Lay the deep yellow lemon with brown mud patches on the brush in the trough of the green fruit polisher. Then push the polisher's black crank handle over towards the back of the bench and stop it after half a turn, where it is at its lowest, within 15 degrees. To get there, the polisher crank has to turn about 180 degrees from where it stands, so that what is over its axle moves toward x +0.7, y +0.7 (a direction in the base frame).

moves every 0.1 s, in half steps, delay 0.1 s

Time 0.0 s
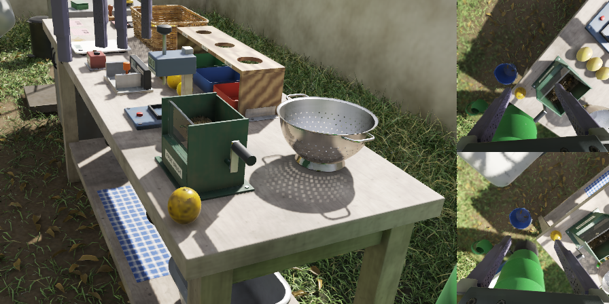C526 R449552435500600500534500594080e423504388 L458561492500600500533500594080e433513540

hold
L511510488
L526524472500498500500
L544542450500496500500
L557556432500494500500
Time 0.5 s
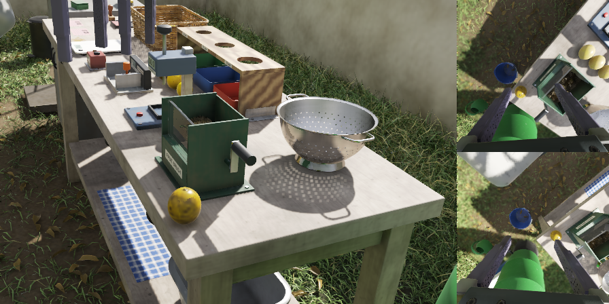C526 R449552435500600500534500594080e423504388 L462565487500600500532500595080e438516536

L566564421500494500500
L569568419499492499500
L569566419500492497500
L569566419500494497500
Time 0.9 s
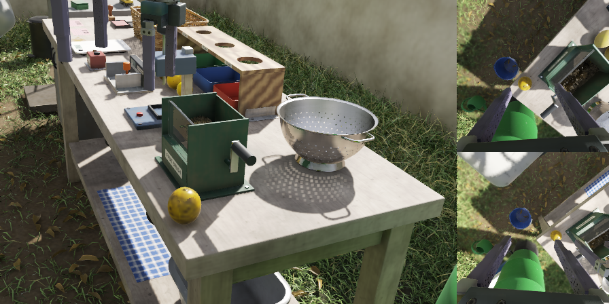C526 R449552435500600500534500594080e423504388 L475578472499600500528500596080e449524520

L562558428500496497500
L548546446499496499500
L529528466
L515512484
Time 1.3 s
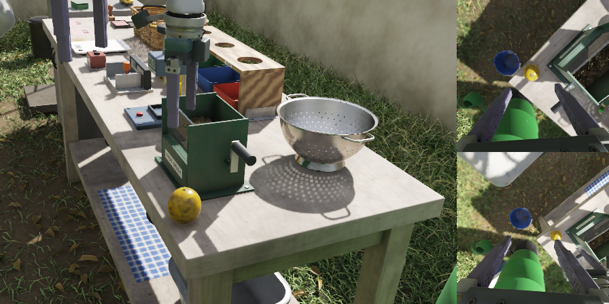C526 R449552435500600500534500594080e423504388 L485587461499600500525500597080e453529506

hold
hold
hold
R500502500 L500502500
R500510500e500510500 L500510500e500506503
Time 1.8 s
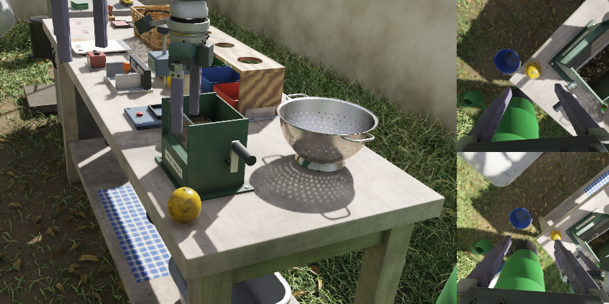C526 R449552435500600500534500594080e423504388 L485588460500600500525500597080e453529505

R500524500e500524500 L500524500e501520501
R500542500e500540500 L500540500e501538501
R500554500e500552500 L500554500e500550500
R500560500e501556499 L500560500e499554501
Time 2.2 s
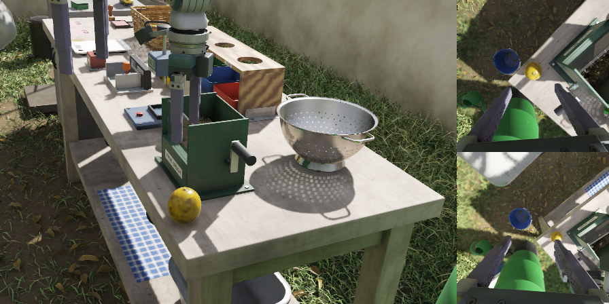C526 R449559435500600500534500594080e423511388 L485595460500600500525500597080e453535506

R500558500e501556499 L500558500e499554501
R500552500e500552500 L499552499e499552501
R500548500e500550500 L500550500e500550500
R500548500e500548500 L500548500e500548500
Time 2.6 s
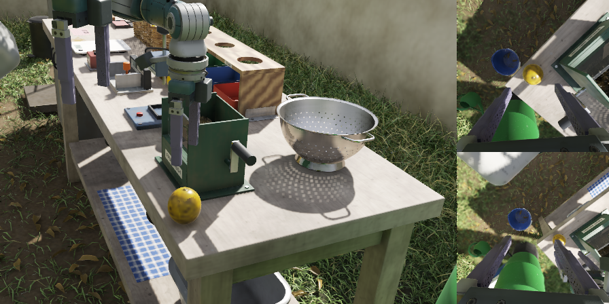C526 R449570435500600500534500594080e423521388 L485605460500600500525500597080e453545506

R500544500e500546500 L500546500e500548500
R500536500e499540501 L500536500e501544501
R500518500e500522503
Re499510499
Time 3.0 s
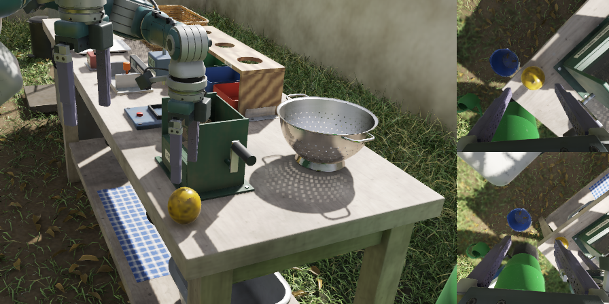C526 R449577435500600500534500594080e423529388 L485613460500600500525500597080e453553506

hold
L500502500
hold
hold
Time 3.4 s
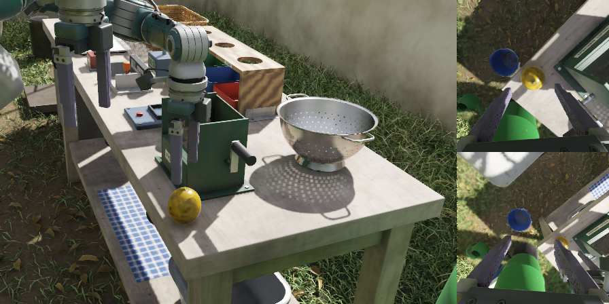C526 R449576435500600500534500594080e423529388 L485612460500600500525500597080e453553506

L500524500
L500550500
L499576499
L501584499500500497500
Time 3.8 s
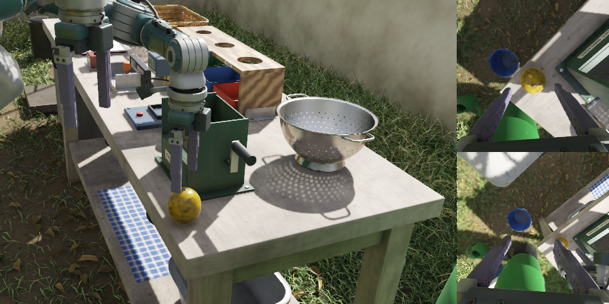C526 R449577435500600500534500594080e423529388 L485623460499600500525500597080e452556505

L500580500
L500568500499500499496
L500550500
L500538500
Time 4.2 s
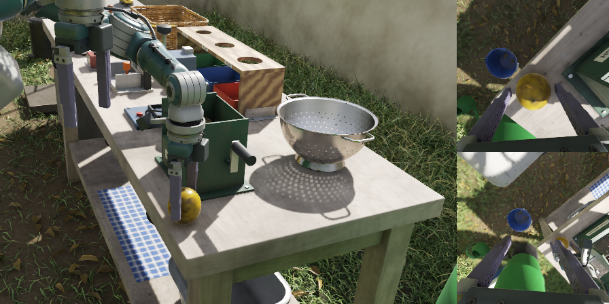C526 R449577435500600500534500594080e423529388 L485634460500600500525500597080e451562502

L500522500
L500510500500500500496
hold
L500498500500500500496
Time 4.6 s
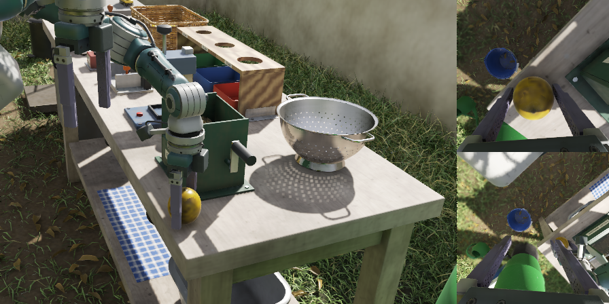C526 R449577435500600500534500594080e423529388 L485637460500600500525500597072e450563501

hold
L501500501500500500496
hold
L500500500500500500496
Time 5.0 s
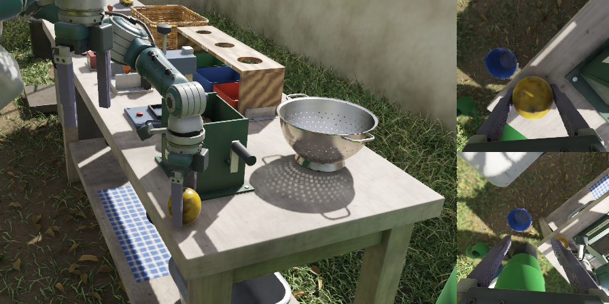C526 R449577435500600500534500594080e423529388 L485637460500600500525500597064e450563501

hold
L500500500500500500496
L503496500501498499505
L503472500502494496500
L508444500500490492500
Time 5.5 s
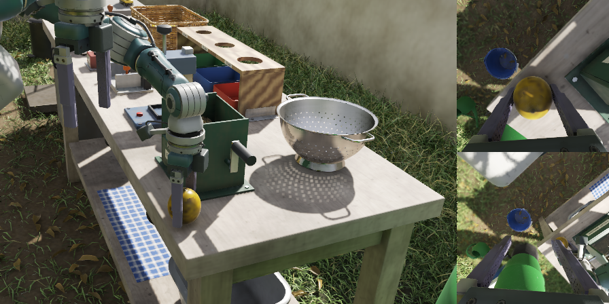C526 R449577435500600500534500594080e423529388 L485637460501600500524500597062e450563502

L517414507501482486500
L525396513502476482505
L530386519503472479500e511452530
L533388527501470477500e510450529
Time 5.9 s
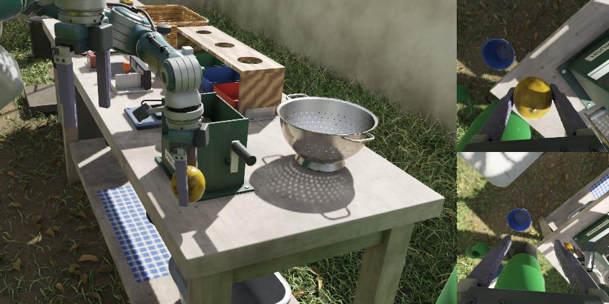C526 R449577435500600500534500594080e423529388 L489620462511599502512497599061e452556508

L532392538503470476500
L527398551501468475500
L522412569503468476500
L515428586503468476500
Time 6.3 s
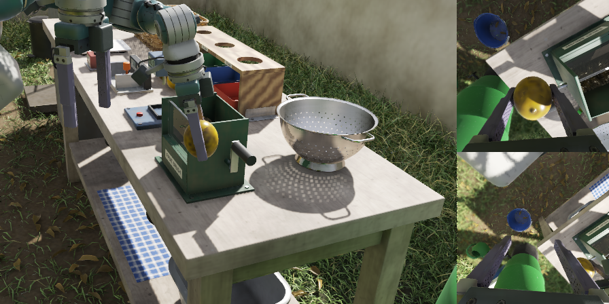C526 R449577435500600500534500594080e423529388 L494599470526596506491496599061e451548515

L509450602503468476500
L500472613503468476500
L497494619504470478500
L494506613504474480500
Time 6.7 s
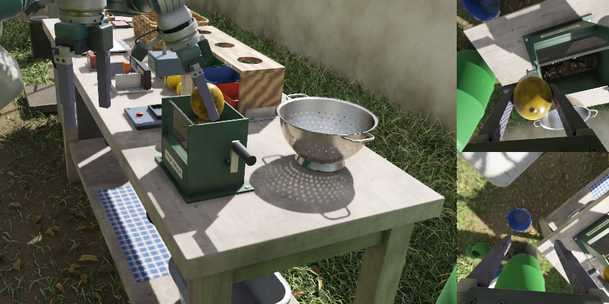C526 R449577435500600500534500594080e423529388 L495590490539591515469498595061e443545530

L494510592502480485500
L495508569501486489500
L498504537
hold
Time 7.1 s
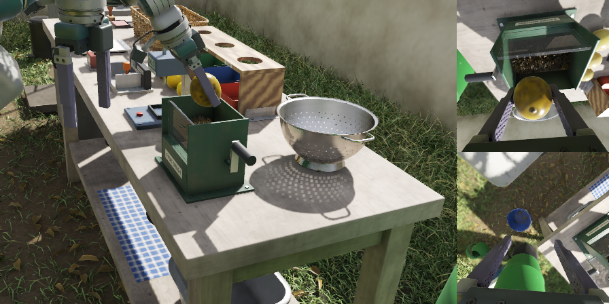C526 R449577435500600500534500594080e423529388 L494592506546586521457500590061e434542539

L500500500
hold
hold
L496520504
L491540505
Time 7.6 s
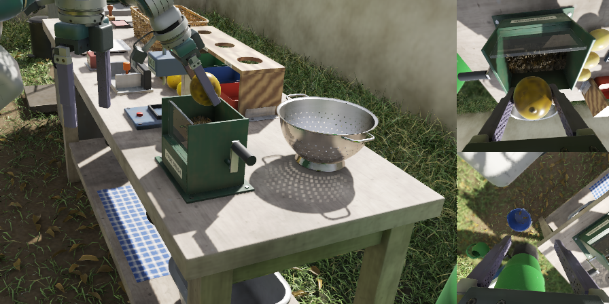C526 R449577435500600500534500594080e423529388 L494592507546586521457500590061e434542539

L487556509
L487556509
L490548507
L493536504
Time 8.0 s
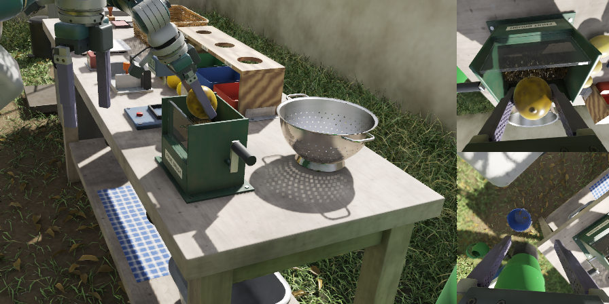C526 R449577435500600500534500594080e423529388 L492603509546586521457500590061e432544540

L496526501
L497522500500500500519
L499514499
hold
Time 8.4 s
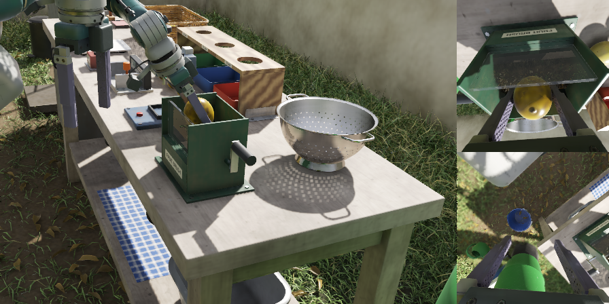C526 R449577435500600500534500594080e423529388 L491608509546586522457500590061e432545540

hold
hold
hold
hold
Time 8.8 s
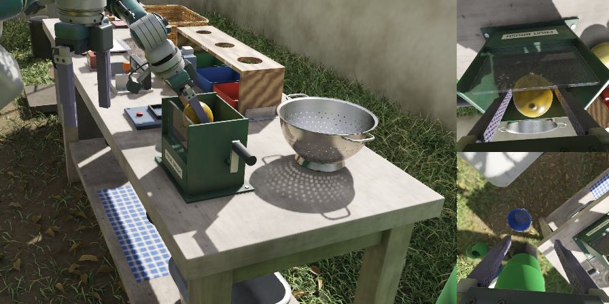C526 R449577435500600500534500594080e423529388 L491608509546586521457500590080e432545540

hold
L493474498
L488448492500500500460
L485422481500500500460
L490414466501500499460
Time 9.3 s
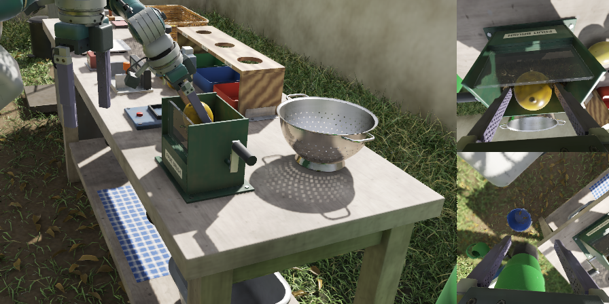C526 R449577435500600500534500594080e423529388 L490602508546586521457500590080e432543541

L509428438502500496500e549502459
L529454415503498494460
L545482400505498493460
L549500396503500492460
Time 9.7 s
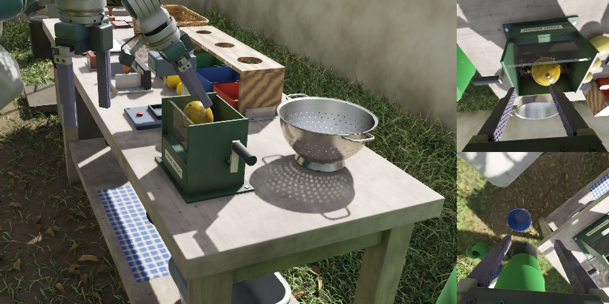C526 R449577435500600500534500594080e423529388 L494590493548584523457500590049e443545530

L551524401505502490460
L547546412505500490460
L539572430505500490500
L532586449502500490500
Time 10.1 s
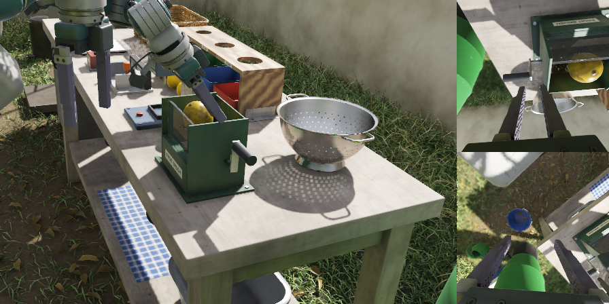C526 R449577435500600500534500594080e423529388 L502595477552581526456499590017e452552512

L523582471502502493500
L515564487
L507536496500502497500
L503516500
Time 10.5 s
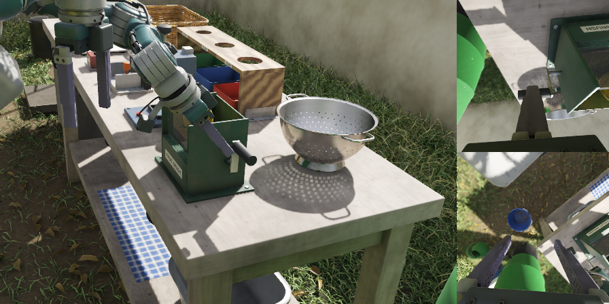C526 R449577435500600500534500594080e423529388 L506609471555579527457499590000e451558506

hold
hold
L500500500
L510498505
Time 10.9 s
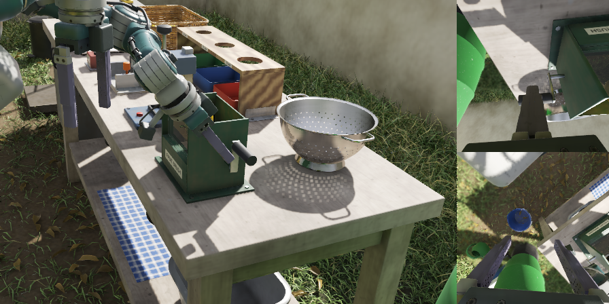C526 R449577435500600500534500594080e423529388 L506610471556578527457500590000e451558507

L528496513
L543494521e506484503
L551494524
L552500525
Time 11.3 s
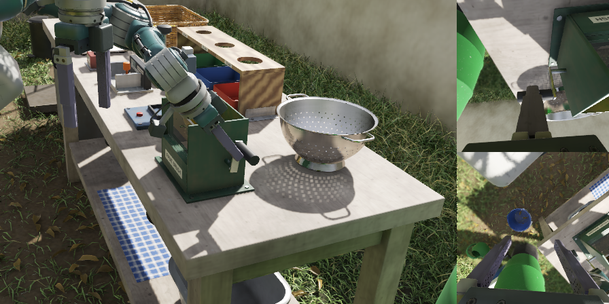C526 R449577435500600500534500594080e423529388 L513610475556579527457500590000e452556507

L551510524
L547520522
L544530519
L537540518
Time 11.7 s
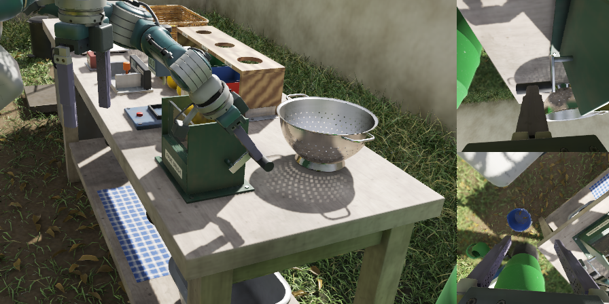C526 R449577435500600500534500594080e423529388 L522613479556579527457500590000e453557504

L529546514
L519552510
L508556503
L494556497
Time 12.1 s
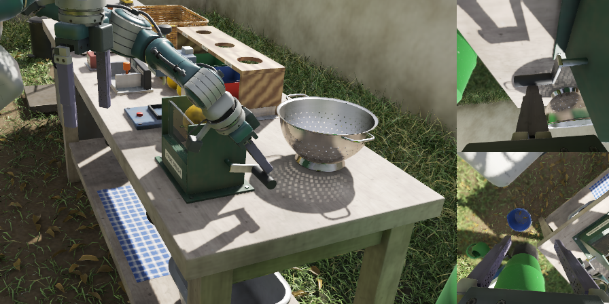C526 R449577435500600500534500594080e423529388 L527623481556578527457500590000e452560499

L483554491
L475546487
L468536486
L467522484
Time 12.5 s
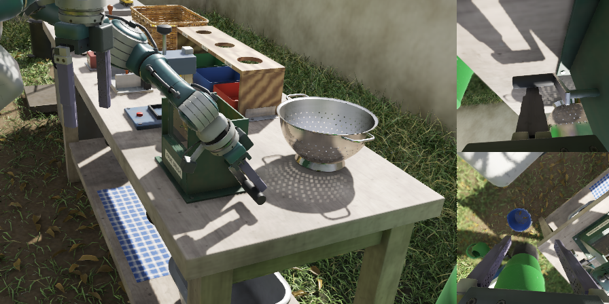C526 R449577435500600500534500594080e423529388 L523632479556578527457500590000e450565497

L468512486
L474506489
hold
L496500498
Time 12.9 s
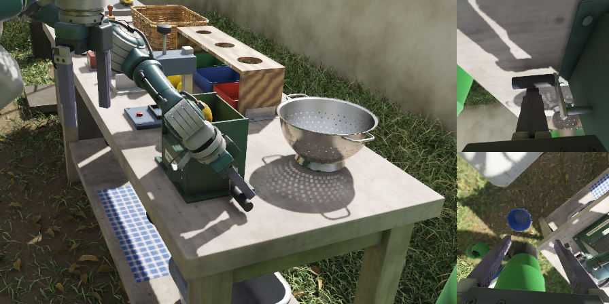C526 R449577435500600500534500594080e423529388 L518633477556578527457500590000e449566499

hold
hold
L494480497500500500540e507486510
L485456492500500500540
L471434486500500500540
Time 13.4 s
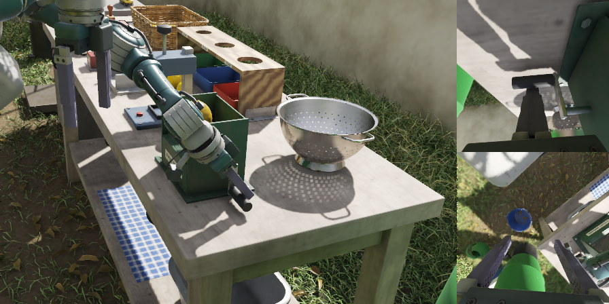C526 R449577435500600500534500594080e423529388 L517631477556578527457500590000e450564501

L457424479500500500540
L450420478500500500540
L450422478500498500540
L460436482500498500540
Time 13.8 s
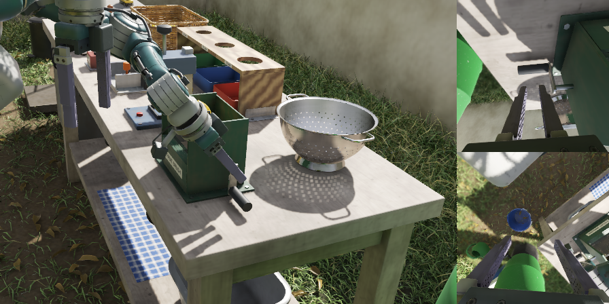C526 R449577435500600500534500594080e423529388 L509617473556578526457501591031e451560506

L472454487501500501540
L485476492501500501536
hold
hold
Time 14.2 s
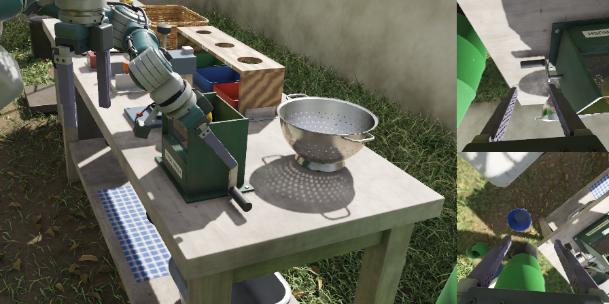C526 R449577435500600500534500594080e423529388 L504609470556578527457500590067e451559506

L500500500
hold
hold
hold
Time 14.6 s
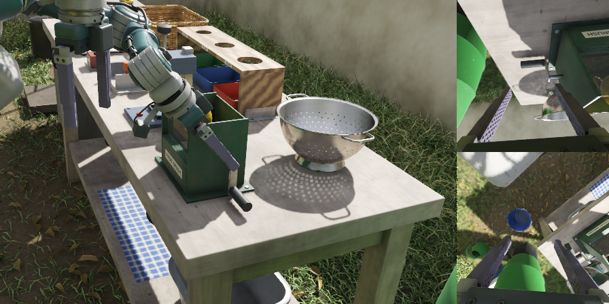C526 R449577435500600500534500594080e423529388 L504609470556578527457500590080e451559506

hold
hold
hold
hold
